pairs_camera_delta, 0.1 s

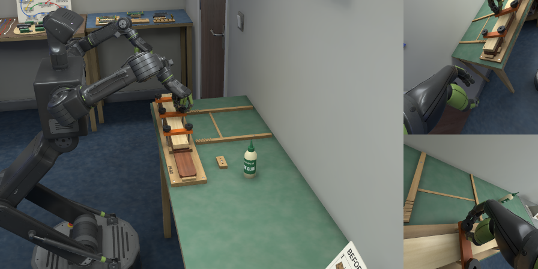R -82 -110 1878, 1 87 49, 94 16 -30, 23, tips 10 26 124, 23 65 125, 6 63 124, -10 42 56, -22 42 51. L -293 -352 2212, 0 87 49, -92 -20 35, 37, tips 15 -21 124, 23 -73 125, 6 -73 125, -10 -40 66, -22 -39 60. Base. Camera 916, 0 -87 -48

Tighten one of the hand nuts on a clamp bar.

R: position x=-1 y=-1 z=+3 rotation rx=-0.3 ry=+11.9 rz=+6.8 grip=-14 thumb thumb_x=+3 thumb_y=+1 thumb_z=+0 index index_x=+0 index_y=+0 index_z=+0 middle middle_x=+0 middle_y=+1 middle_z=+0 ring ring_x=+0 ring_y=+0 ring_z=+0 little little_x=+1 little_y=-1 little_z=+1 | L: position x=+0 y=+0 z=+2 grip=-1 thumb thumb_x=+0 thumb_y=+0 thumb_z=+0 index index_x=+0 index_y=+0 index_z=+0 middle middle_x=+0 middle_y=+0 middle_z=+0 ring ring_x=+0 ring_y=+0 ring_z=+0 little little_x=+0 little_y=+0 little_z=+0 | base forward=+0 left=+0 turn_left=+0.0
